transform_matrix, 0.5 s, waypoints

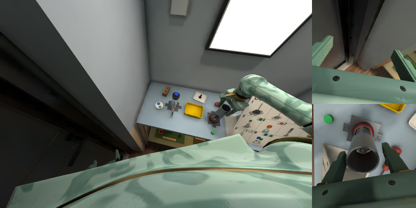R 306 -471 140, 1 0 -100, 100 8 1, 65. L 211 242 23, 76 20 -61, 25 -97 0, 110. Base. Camera 93 -15 672, 53 -11 -84, -21 -98 0
right matrix: -0.077 0.997 0.006 0.306 0.997 0.077 0.003 -0.471 0.003 0.006 -1.000 0.140; gripper: 0.065
left matrix: 0.595 0.254 0.763 0.211 0.152 -0.967 0.203 0.242 0.790 -0.005 -0.614 0.023; gripper: 0.110
base: 0.000 0.000 0.000

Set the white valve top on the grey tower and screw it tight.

right matrix: -0.083 0.997 0.007 0.307 0.997 0.083 0.004 -0.471 0.003 0.008 -1.000 0.165; gripper: 0.077
left matrix: 0.594 0.254 0.763 0.211 0.152 -0.967 0.203 0.242 0.790 -0.005 -0.614 0.024
base: 0.000 0.000 -0.001
